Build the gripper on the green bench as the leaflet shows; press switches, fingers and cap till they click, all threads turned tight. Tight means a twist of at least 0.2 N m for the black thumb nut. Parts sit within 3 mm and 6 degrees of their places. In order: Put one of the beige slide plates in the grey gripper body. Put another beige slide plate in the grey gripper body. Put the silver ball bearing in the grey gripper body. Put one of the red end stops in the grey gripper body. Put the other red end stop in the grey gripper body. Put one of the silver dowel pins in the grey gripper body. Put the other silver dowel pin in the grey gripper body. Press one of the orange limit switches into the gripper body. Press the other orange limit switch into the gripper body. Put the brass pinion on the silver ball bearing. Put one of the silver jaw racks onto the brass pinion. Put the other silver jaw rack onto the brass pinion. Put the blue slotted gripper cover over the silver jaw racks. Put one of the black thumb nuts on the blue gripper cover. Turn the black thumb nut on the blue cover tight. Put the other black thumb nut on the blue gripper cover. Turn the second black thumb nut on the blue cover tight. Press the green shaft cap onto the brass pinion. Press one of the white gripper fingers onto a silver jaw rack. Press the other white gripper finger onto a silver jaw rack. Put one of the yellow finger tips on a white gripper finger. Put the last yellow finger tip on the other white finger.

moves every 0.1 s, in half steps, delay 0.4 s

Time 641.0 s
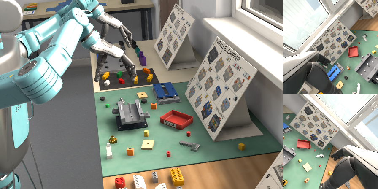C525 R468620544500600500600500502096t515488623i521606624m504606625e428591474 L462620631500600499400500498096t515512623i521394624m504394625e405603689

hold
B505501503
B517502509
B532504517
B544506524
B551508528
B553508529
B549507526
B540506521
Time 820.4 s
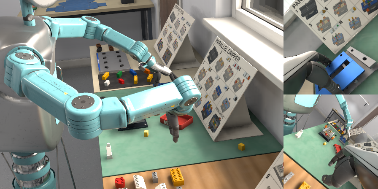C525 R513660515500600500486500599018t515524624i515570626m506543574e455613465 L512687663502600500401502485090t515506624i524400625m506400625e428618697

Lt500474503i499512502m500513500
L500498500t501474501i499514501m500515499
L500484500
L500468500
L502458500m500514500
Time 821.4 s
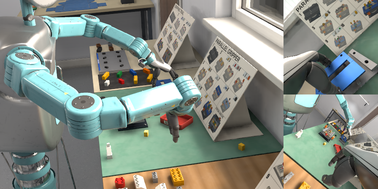C525 R513660515500600500486500599018t515524624i515570626m506543574e455613465 L512681663502600500401503485084t515503625i524404626m506404625e427615698

L489488478e504490501
L474476454e504486501
L462464434502500500500
L454462421
L451462413
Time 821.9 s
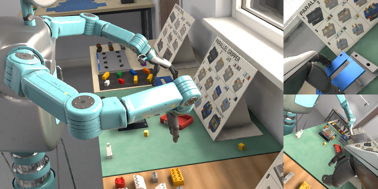C525 R513660515500600500486500599018t515524624i515570626m506543574e455613465 L512678662502600500401502485084t515503625i523404626m506404625e427614698

L449464411
L448468408e536492472
L448472408502500502500e543492465
L448476408e548496456
L448478406e552500446
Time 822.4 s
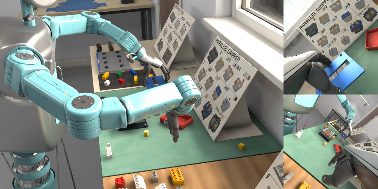C525 R513660515500600500486500599018t515524624i515570626m506543574e455613465 L500668641503600501401503485084t515503625i523404626m507404625e430612696

L446484406e555504437
L446490406e554508428
L447502410e549516422
L452514419e541522423
L467528445e524526443
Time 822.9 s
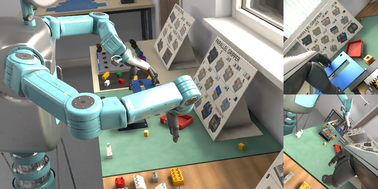C525 R513660515500600500486500599018t515524624i515570626m506543574e455613465 L485662616502600502401503484084t515503625i523404626m507404625e443612683

L484534470e510522467
L493524489
hold
hold
hold
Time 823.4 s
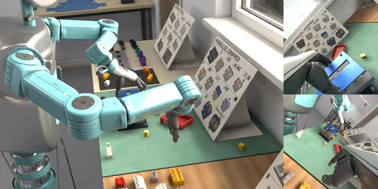C525 R513660515500600500486500599018t515524624i515570626m506543574e455613465 L475667599502600503401502484084t515503625i523404626m507404625e452617667

L500504500502502500500
L500508500504502499500
L500508498
L500508500
L500508500
L500508500
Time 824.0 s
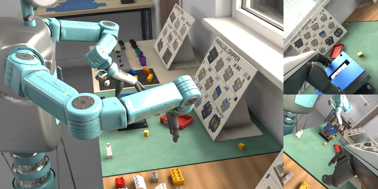C525 R513660515500600500486500599018t515524624i515570626m506543574e455613465 L475669598502600504401503485084t515503625i523404626m507404625e452618666

L500508500
L500506500t500474502i500512502m499513500
hold
L500500500
hold
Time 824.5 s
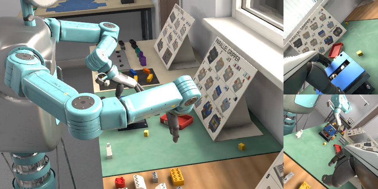C525 R513660515500600500486500599018t515524624i515570626m506543574e455613465 L475672598502600504401503485084t515503625i523404626m507404625e452619666

hold
hold
L500506500
L500512500498500500500
L500514500
L500510500498498500500
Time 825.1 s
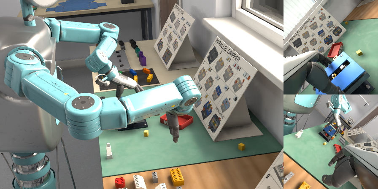C525 R513660515500600500486500599018t515524624i515570626m506543574e455613465 L475672598502600504401503485085t515503625i524403626m506404626e452620666

hold
L500500500
hold
hold
L500500500t500488502i500507501m500507500
